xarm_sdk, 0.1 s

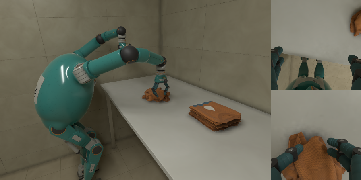R 521 -401 65, 0 0 -100, -98 20 0, 47, tips 0 -34 145, 12 30 146, -12 30 146. L 439 -27 269, 0 0 -100, 0 -100 0, 126, tips 0 75 145, 12 -74 147, -12 -74 147. Base. Camera -172 -1207 490, 48 80 -34, 85 -53 -5
right.set_servo_cartesian([520.6, -400.7, 64.8, 179.8, 0.2, -101.6])
right.set_gripper_position(318)
right.move_thumb(0.0, -33.9, 144.8)
right.move_index(11.5, 30.4, 145.7)
right.move_middle(-11.5, 30.3, 145.7)
left.set_servo_cartesian([438.9, -27.4, 269.2, 180.0, 0.0, 0.1])
left.set_gripper_position(850)
left.move_thumb(0.0, 75.1, 145.4)
left.move_index(11.5, -74.0, 146.6)
left.move_middle(-11.5, -74.0, 146.6)
base.move(0.0, 0.0, 0.0)

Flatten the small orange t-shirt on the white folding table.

right.set_servo_cartesian([520.2, -398.5, 54.8, 179.9, 0.3, -101.6])
right.set_gripper_position(355)
right.move_thumb(0.0, -35.9, 145.9)
right.move_index(11.5, 34.0, 146.7)
right.move_middle(-11.5, 34.0, 146.7)
